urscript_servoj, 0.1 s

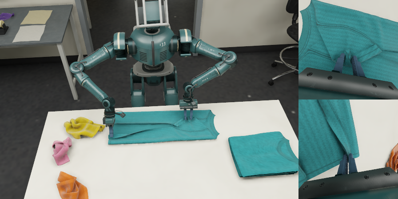R joints 79 58 -103 104 -129 53 -28, 530 -285 833, 50 0 -87, 87 0 50, 5. L joints 95 52 -123 124 50 -61 87, 422 207 835, 38 0 -92, 0 -100 0, 25. Torso joints 380. Base. Camera 1667 -27 2281, -70 -1 -71, 3 100 -4
servoj([1.3827, 1.0150, -1.7922, 1.8189, -2.2597, 0.9309, -0.4853]) # right
rq_move(244) # right
servoj([1.6504, 0.9030, -2.1427, 2.1701, 0.8749, -1.0639, 1.5144]) # left
rq_move(198) # left
set_torso([0.380])
set_base([0.000, 0.000, 0.0000])

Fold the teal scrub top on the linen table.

servoj([1.3827, 1.0151, -1.7921, 1.8190, -2.2606, 0.9306, -0.4847]) # right
rq_move(199) # right
rq_move(179) # left
